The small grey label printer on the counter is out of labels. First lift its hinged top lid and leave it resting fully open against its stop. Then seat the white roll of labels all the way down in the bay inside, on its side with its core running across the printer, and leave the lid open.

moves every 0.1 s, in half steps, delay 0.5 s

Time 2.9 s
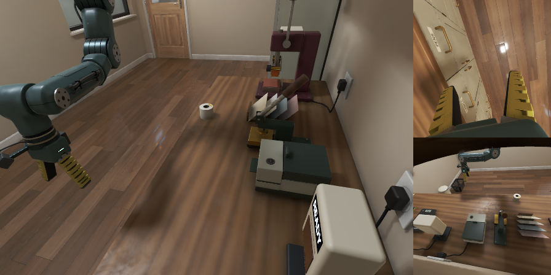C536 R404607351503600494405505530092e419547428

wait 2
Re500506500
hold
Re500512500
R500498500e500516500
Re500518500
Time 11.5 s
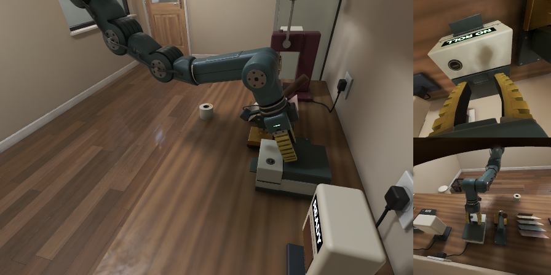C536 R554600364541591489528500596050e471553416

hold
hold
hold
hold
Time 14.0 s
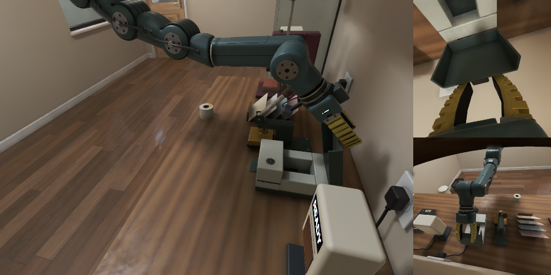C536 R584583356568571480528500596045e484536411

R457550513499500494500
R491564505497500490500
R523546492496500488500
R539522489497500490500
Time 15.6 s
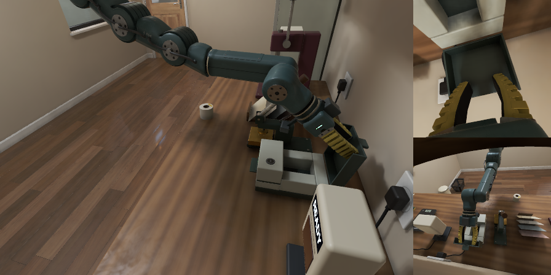C536 R585591356574563478528500596045e482541412

R402500545503486514532
R400502546503486514500
R399500548503488514500
R399500548504488516500
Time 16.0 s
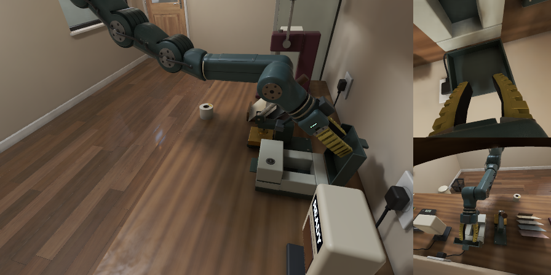C536 R578591359573565480526501597053e473552415

R401502547504486516500
R403504551503484514500
R406506558502482512500
R410510565502482512500
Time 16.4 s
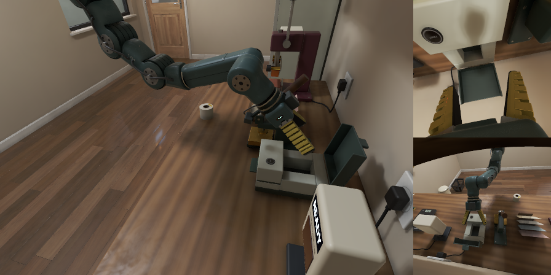C536 R557591368568573488517501599092e458563421

R418514572503480510500
R425518582502476508500
R435520588501474506500
R443524593502474504500
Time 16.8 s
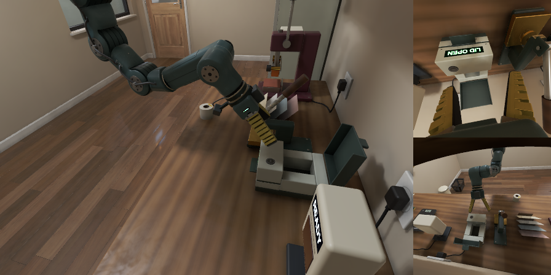C536 R536591379561579495507501600092e444569428

R449526597503472501500
R453528599503470501500
R458530601503472501500
R458530601502472499500
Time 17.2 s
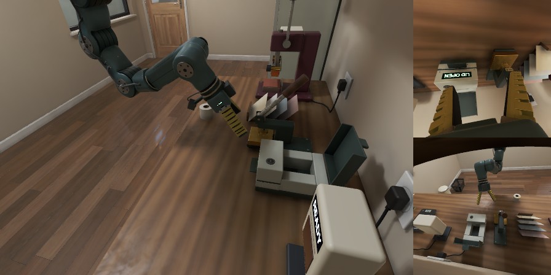C536 R520594395556583504492501600092e429573436

R459528598502472499500
R459528598502472499500
R459528598502470499500
R457528599501470497500
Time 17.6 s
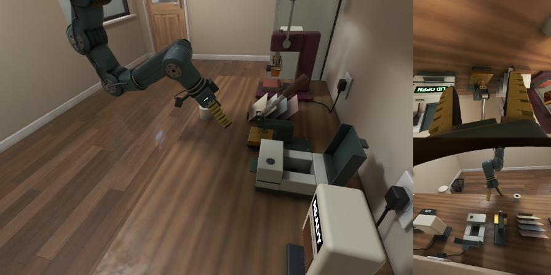C536 R509599415554583515473500596092e414573442

R462528595501472497500
R462526587502476499500
R470518568502480499500
R479512547502486499500
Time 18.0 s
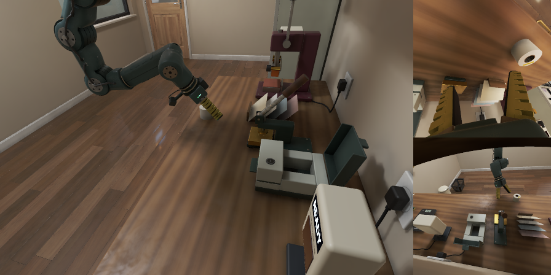C536 R501605436550583526454500589092e399572441

R491508525
hold
hold
hold
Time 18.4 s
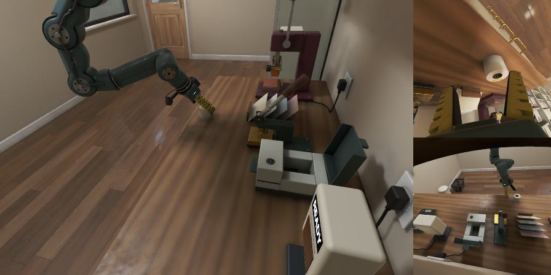C536 R492610455545582535438500579092e391569433

R511518508
R520538517
R525548521
R524546519
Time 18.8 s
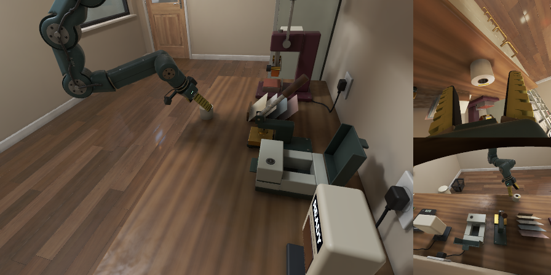C536 R491612460544582537435500576092e390569431

R520540517
R516530514
R508518507
hold
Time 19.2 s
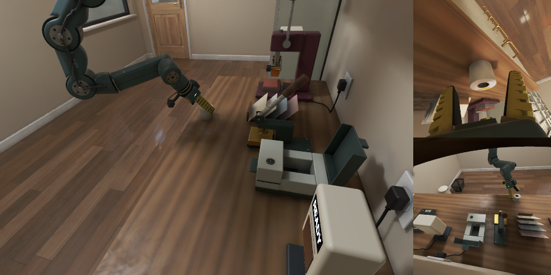C536 R494618463543582537435500576092e394571431

R500500500
R500500500500500500461
hold
hold
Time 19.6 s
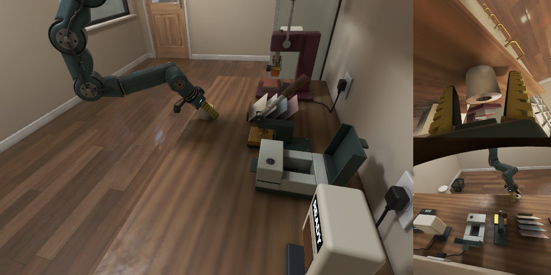C536 R498625465543582537435500576092e398573432

hold
hold
hold
hold
hold
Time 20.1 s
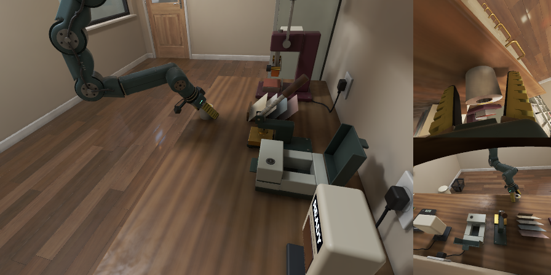C536 R498625465544582537435500576079e398573432

R500484496490498507490
R503468489482496516500
R508466480472494524500
R508476473466492529500
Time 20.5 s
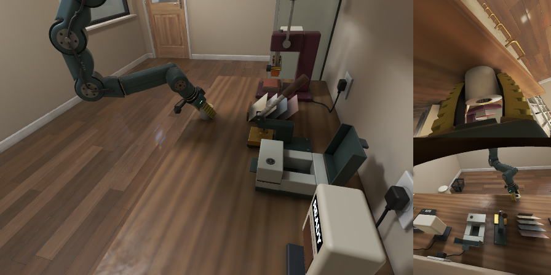C536 R498625465543582537435500576058e398573432

R510490468460492532500
R511496465459492533500
R510500463461494534500
R510500463461494534500
